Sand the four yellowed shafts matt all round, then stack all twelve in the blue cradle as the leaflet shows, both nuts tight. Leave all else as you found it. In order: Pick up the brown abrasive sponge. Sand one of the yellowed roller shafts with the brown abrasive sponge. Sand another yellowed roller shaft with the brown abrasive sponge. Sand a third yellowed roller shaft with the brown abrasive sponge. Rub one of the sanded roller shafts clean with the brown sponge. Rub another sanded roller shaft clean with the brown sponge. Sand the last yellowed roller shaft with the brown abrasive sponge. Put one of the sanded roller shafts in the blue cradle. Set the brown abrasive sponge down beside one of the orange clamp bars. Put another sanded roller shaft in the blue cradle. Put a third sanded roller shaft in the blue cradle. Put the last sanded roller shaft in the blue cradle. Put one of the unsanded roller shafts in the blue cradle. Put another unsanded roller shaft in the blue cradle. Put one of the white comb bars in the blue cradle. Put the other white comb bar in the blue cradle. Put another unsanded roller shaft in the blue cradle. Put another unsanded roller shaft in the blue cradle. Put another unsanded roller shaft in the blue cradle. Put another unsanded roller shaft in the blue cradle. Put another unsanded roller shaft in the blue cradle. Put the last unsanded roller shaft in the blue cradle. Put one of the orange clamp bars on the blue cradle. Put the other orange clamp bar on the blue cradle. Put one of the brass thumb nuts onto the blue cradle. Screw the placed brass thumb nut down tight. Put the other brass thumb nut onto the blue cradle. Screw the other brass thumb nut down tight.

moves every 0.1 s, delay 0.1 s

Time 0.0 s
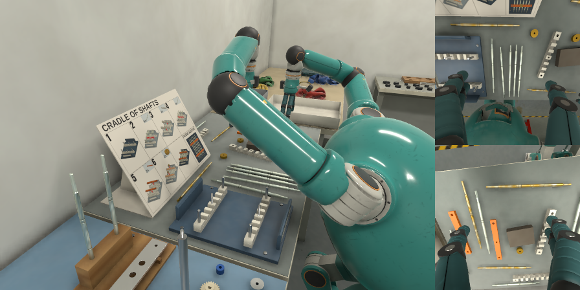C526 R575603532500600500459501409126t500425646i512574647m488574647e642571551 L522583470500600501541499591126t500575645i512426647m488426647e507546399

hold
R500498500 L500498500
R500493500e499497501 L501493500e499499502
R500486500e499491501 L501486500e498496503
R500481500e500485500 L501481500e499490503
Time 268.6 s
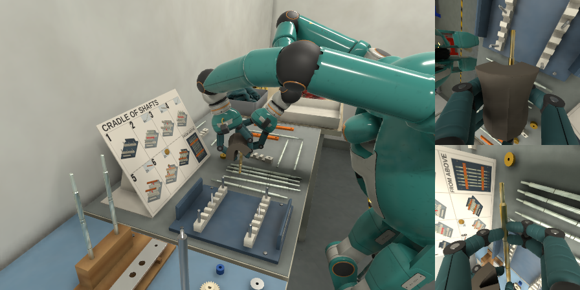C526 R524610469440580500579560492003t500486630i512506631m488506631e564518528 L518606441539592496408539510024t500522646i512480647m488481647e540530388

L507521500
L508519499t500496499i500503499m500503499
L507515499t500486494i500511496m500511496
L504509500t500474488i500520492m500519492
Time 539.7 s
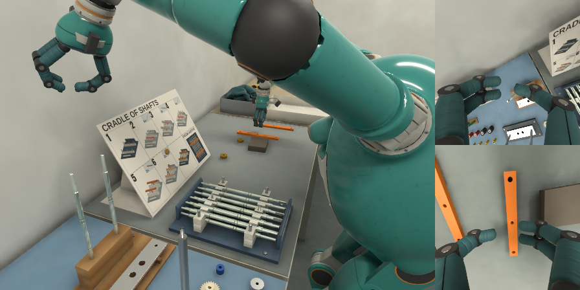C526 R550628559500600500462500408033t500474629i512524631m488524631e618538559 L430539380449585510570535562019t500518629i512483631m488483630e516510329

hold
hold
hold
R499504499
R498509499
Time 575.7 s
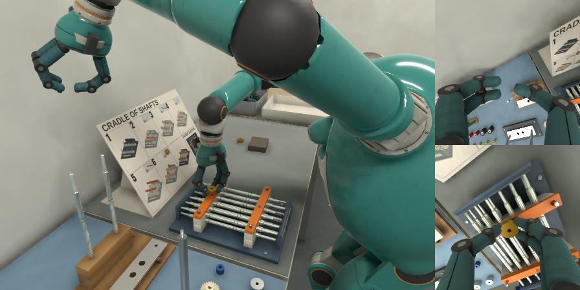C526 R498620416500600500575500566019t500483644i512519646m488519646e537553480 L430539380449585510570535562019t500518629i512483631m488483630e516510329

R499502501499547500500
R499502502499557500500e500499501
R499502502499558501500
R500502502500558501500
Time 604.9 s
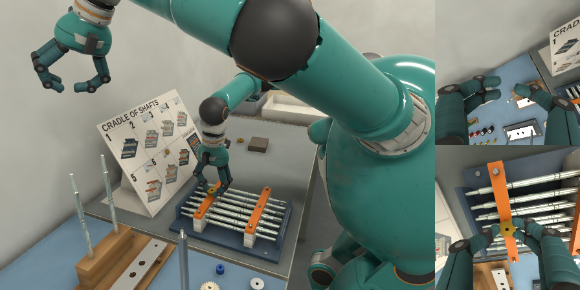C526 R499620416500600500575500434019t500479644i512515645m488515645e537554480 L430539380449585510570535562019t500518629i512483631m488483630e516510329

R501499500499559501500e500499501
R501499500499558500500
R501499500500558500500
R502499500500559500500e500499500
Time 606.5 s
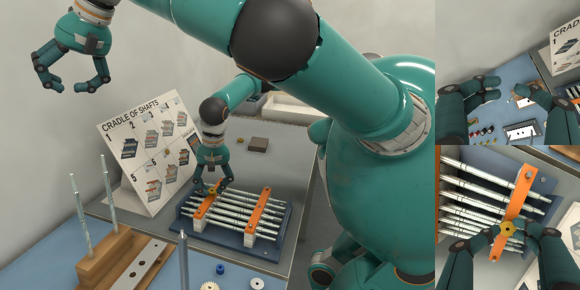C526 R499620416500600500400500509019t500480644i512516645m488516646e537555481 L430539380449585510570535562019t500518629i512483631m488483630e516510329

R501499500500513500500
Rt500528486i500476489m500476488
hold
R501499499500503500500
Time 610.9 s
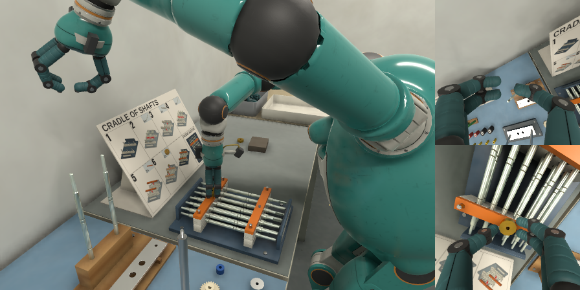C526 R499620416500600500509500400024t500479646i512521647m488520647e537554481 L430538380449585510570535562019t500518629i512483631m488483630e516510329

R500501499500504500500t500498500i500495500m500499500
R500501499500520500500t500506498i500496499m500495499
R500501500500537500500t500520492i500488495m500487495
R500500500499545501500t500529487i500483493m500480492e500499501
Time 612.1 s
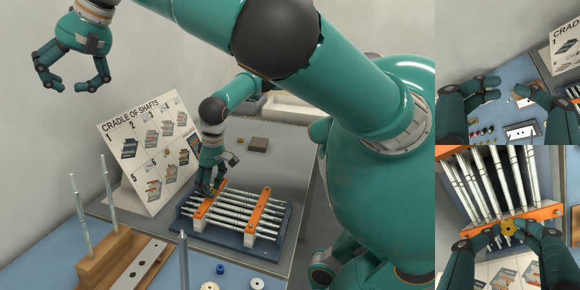C526 R499620416501600500431501427019t500481645i512518646m488517646e538555480 L430538380449585510570535562019t500518629i512483631m488483630e516510329

R499499499499556501500
R499499499499554501500
R499499500500535501500
hold
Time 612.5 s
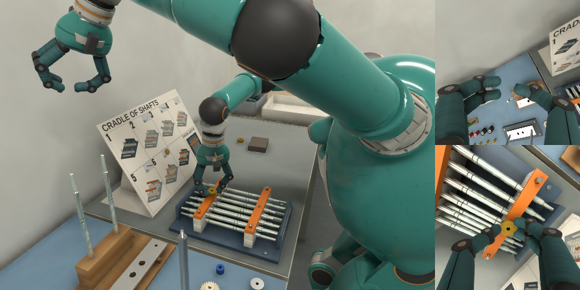C526 R500620416500600500401500489019t500481645i512518646m488517646e538556480 L430538380449585510570535562019t500518629i512483631m488483630e516510329

R499499500500502500500
hold
R499499500500504500500
R499499500500524501500e499497500
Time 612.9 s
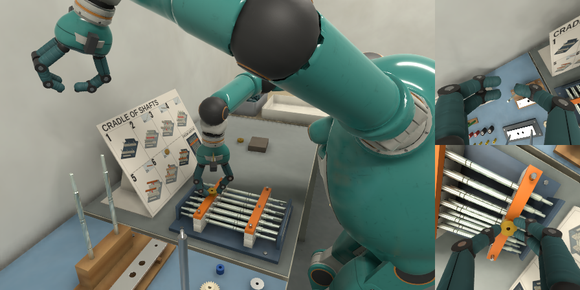C526 R500620416501600500400501493019t500481645i512518646m488517646e538556480 L430538380449585510570535562019t500518629i512483631m488483630e516510329

R499499500499546501500
R499499500499556501500
R498499501500554501500e500499499
R499499501500534500500
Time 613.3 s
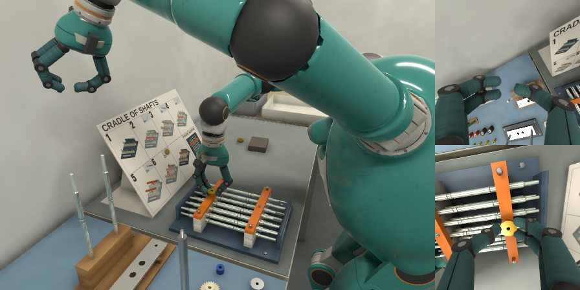C526 R500620416500600500422500562019t500481645i512518646m488517646e537556480 L430538380449585510570535562019t500518629i512483631m488483630e516510329

R499499501500513500500
hold
hold
R499499501500523501500
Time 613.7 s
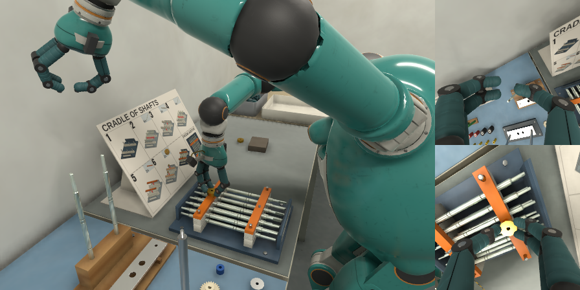C526 R500620416501600500429500571019t500481645i512518646m488517646e537556480 L430538380449585510570535562019t500518629i512483631m488483630e516510329

R499499501500548501500
R499499501500558501500e500499500
R499499501500554500500
R499499502500534500500
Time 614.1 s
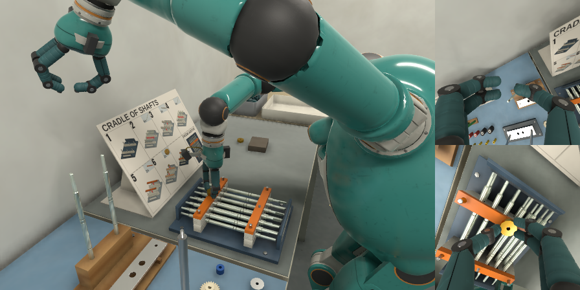C526 R499620416500600500497500600019t500481645i512518646m488517646e537556480 L430539380449585510570535562019t500518629i512483631m488483630e516510329

R500499502500513500500
hold
hold
Rt500518493i500488496m500487496
R500498502500497500500t500506498i500496499m500495499
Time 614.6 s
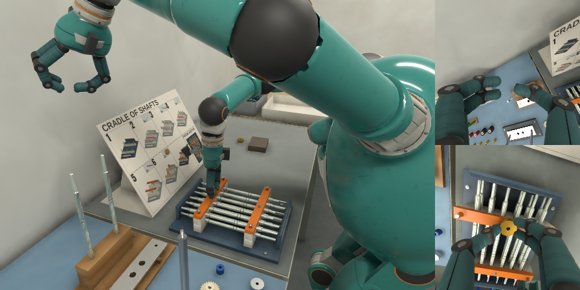C526 R499620416500600500509500600020t500481645i512518646m488517646e537557480 L430539380449585510570535562019t500518629i512483631m488483630e516510329

R500496502500484500500t500499500i500501500m500501500
R501495501501469500500t500498500i500502500m500502500
R501495501501454500500t500498500i500503500m500504500e500493500
R501498500501444500500t500497500i500505500m500505500e500495500
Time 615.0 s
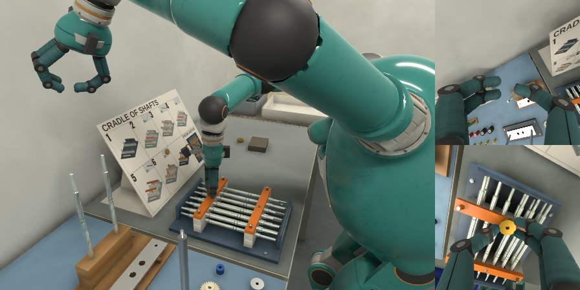C526 R499619416500600500477500597024t500478646i512519646m488519647e537555481 L430538380449585510570535562019t500518629i512483631m488483630e516510329

R500500500500441499500t500495500i500506500m500506500
R500501500501441499500
R500500500501440500500m500503500e500497500
R500500499500440499500
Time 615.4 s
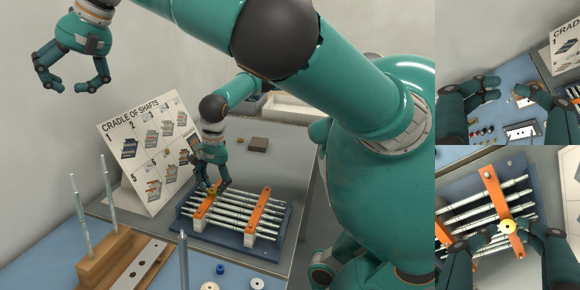C526 R499618416500600500416500554033t500474646i512524647m488524647e538555481 L430539380449585510570535562019t500518629i512483631m488483630e516510329

R500500500501440499500m500501500
R500501500501440500500
R500500500501441500500e499497501
R500500500501441499500
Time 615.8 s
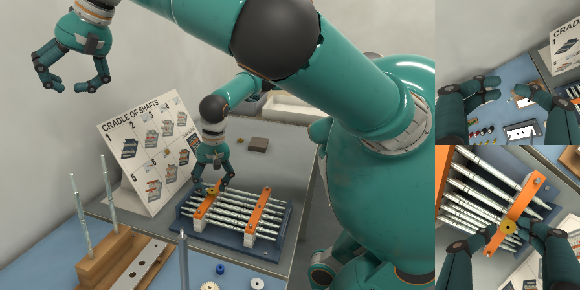C526 R499619416500600500405500468035t500473646i512526647m488525647e538555481 L430539380449585510570535562019t500518629i512483631m488483630e516510329

R500499500501440499500
R500499500500440499500
R500500501501441499500e501497500
R500501500501445500500
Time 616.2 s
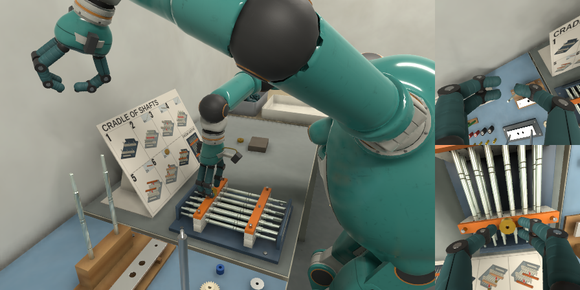C526 R500618416500600500465500406035t500473646i512526647m488526647e537554481 L430538380449585510570535562019t500518629i512483631m488483630e516510329

R500501499500465500500
R500504500500487500500t500505500i500496500m500496500
R499502500500498500500i500490500m500490500
R500502500t500505500m500495500
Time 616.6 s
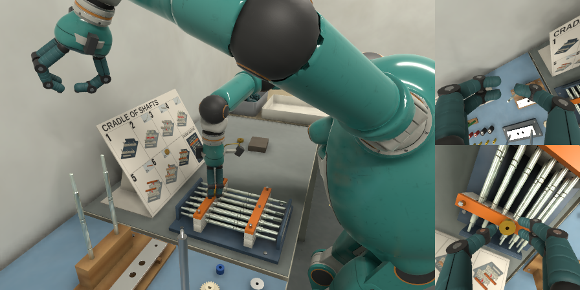C526 R499619416500600500518500402032t500475646i512524647m488524647e537554481 L430539380449585510570535562019t500518629i512483631m488483630e516510329

Rt500505500i500495500m500495500
R500501500500503500500t500506498i500497499m500496499
R500501500500519500500t500518493i500488495m500486495
R500501500500537500500t500528486i500479491m500478491e500499500
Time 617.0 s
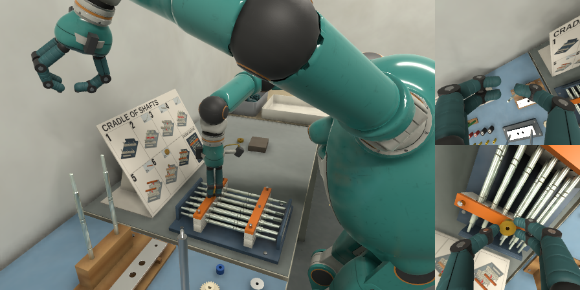C526 R499620416500600500513500401023t500479646i512518647m488519647e538555480 L430538380449585510570535562019t500518629i512483631m488483630e516510329

R500500500499545501500t500528485i500479490m500478490
R500500500499543501500t500528486i500479491m500478490
R500500500500528500500t500527487
Rt500527487i500478491m500477490
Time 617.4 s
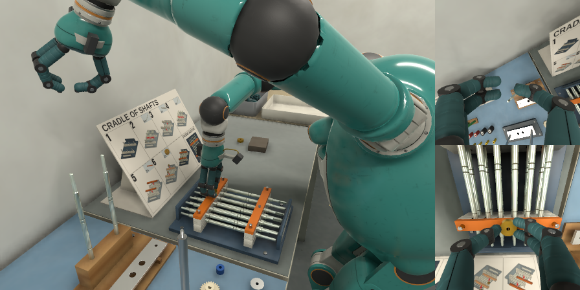C526 R500620416500600500454500411019t500481644i512517646m488518646e537555481 L430538380449585510570535562019t500518629i512483631m488483630e516510329

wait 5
R499501500
hold
hold
R499501500499524501500
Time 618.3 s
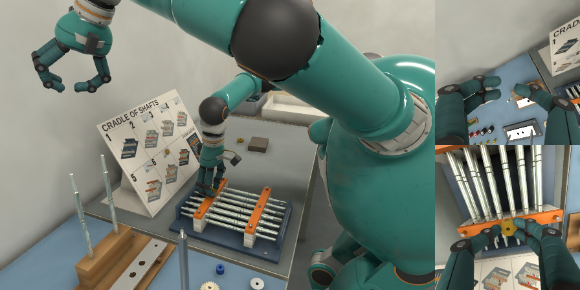C526 R500620416500600500450501413019t500481644i512517646m488517646e537555480 L430538380449585510570535562019t500518629i512483631m488483630e516510329

R499501500499549501500e500499501
R499501500499558500500
R499501500500555500500
R499501500500535500500
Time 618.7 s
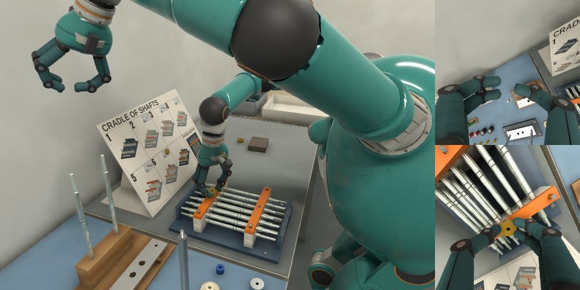C526 R500620416500600500408500462019t500481644i512517646m488517646e537555480 L430538380449585510570535562019t500518629i512483631m488483630e516510329

hold
R499500501500503501500
hold
R499501501500500500500
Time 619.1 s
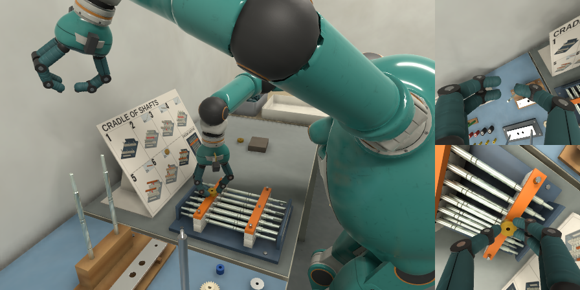C526 R500620416500600500402500482019t500481644i512517646m488517646e537556480 L430538380449585510570535562019t500518629i512483631m488483630e516510329

hold
hold
R499500501500524500500e500498500
R499500501500548500500
R499501501499558501500
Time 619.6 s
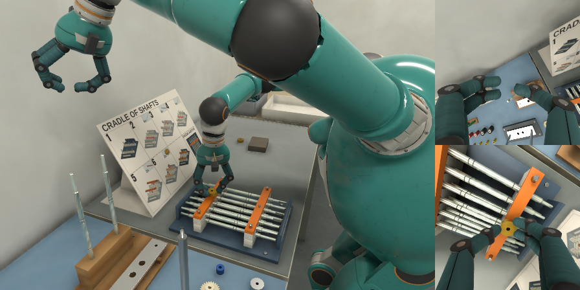C526 R500620416500600500400500496019t500481644i512517646m488517646e537555480 L430538380449585510570535562019t500518629i512483631m488483630e516510329

R500501501499555501500e500500501
R500500501500535500500
hold
R500501501500502500500
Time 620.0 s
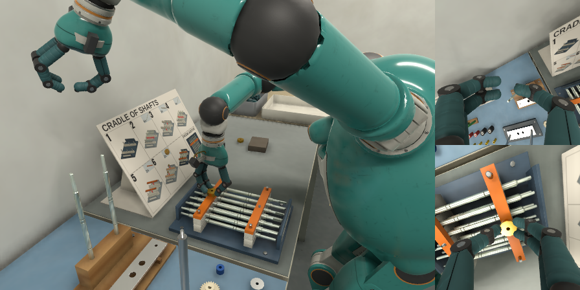C526 R499620416500600500423500564019t500481644i512517646m488517646e538556480 L430538380449585510570535562019t500518629i512483631m488483630e516510329

Rt500526488
R500500501500504500500
R500500501500524500500
R500501501500546500500
